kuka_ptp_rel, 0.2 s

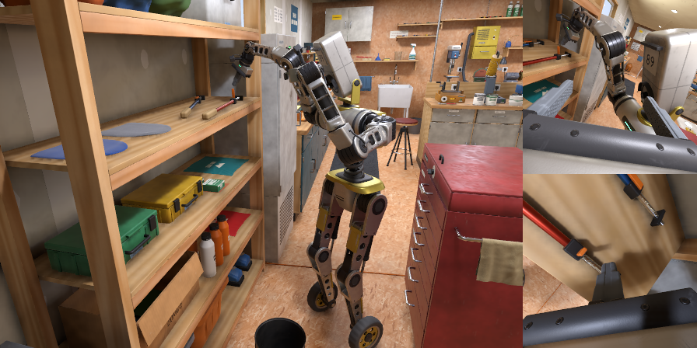R joints 149 -8 95 86 44 67 79, 324 -574 1362, 28 -46 -84, 26 -81 53, 0. L joints 83 25 -26 88 -36 83 -21, 334 60 1445, -48 -87 -7, -87 47 13, 110. Torso joints 473. Camera 1120 1172 1539, -45 -83 -34, -88 48 -2

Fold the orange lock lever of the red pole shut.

R: PTP_REL {A1 -0.17, A2 -1.53, A3 2.03, A4 4.00, A5 0.34, A6 -3.25, A7 -0.28}
R: GRIP(0.2)
L: PTP_REL {A1 -0.15, A2 0.07, A3 0.04, A4 0.08, A5 0.02, A6 0.03, A7 -0.07}
